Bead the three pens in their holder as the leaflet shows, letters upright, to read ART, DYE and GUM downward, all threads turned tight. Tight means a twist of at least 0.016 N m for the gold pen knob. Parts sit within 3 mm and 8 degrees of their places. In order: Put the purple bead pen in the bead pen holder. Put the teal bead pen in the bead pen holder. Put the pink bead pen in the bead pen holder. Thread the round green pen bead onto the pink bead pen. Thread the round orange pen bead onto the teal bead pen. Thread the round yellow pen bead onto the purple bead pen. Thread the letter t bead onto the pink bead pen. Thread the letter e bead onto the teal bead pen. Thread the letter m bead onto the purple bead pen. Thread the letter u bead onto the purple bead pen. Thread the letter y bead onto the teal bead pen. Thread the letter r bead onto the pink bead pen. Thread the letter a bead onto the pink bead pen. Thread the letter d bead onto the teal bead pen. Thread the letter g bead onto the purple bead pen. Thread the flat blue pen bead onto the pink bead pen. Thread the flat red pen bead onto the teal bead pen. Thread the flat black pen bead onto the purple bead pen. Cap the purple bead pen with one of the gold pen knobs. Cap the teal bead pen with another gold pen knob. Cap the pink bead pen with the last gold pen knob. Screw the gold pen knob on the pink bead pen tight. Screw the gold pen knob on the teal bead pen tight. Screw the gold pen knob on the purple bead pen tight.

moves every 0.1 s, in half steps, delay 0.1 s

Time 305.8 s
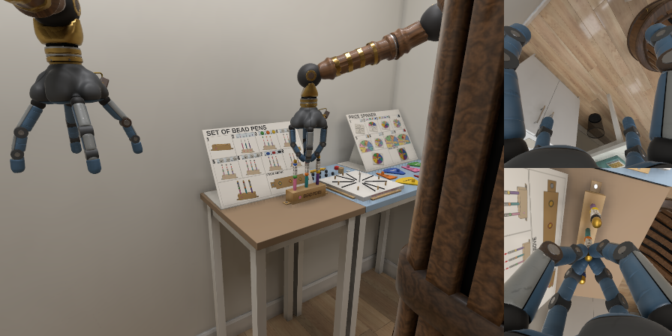C517 R550568504500600499483499401008t500486679i515500679m500514679r487500679e647460490 L411536398500600500579500561195t500610679i610500679m500390679r390500679e439457298

R504500499500604500500m499495497r505499497
R502498500502606500500
R501500498501608498500
R501500498500610500500
R501500498500608500500e492550452
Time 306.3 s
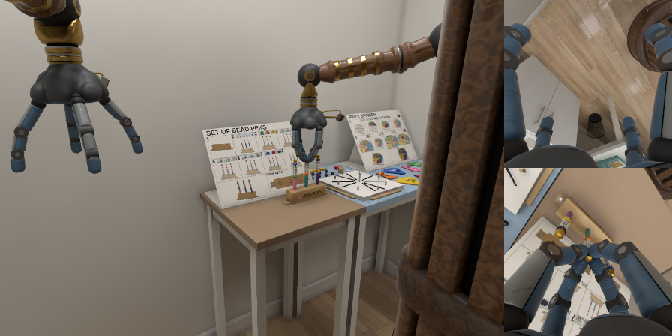C517 R550568504500600499407499462008t500486679i515500679m500514679r487500679e649474479 L411536398500600500579500561195t500610679i610500679m500390679r390500679e439456298

R504500499502608500500
R504500499502608500500
R501500498500608500500e478548446
R501500498500608498500
R501500498501610498500
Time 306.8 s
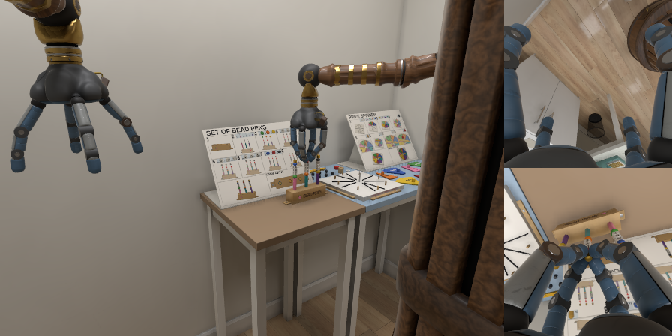C517 R551568504499600499421500561008t500486679i515500679m500514679r487500679e647489463 L411536398500600500579500561195t500610679i610500679m500390679r390500679e439456298

R501500498502610500500e470540446
R502498500502608500500
R502498500502608500500
R501500498502608500500e466526455
R503500497502608500500
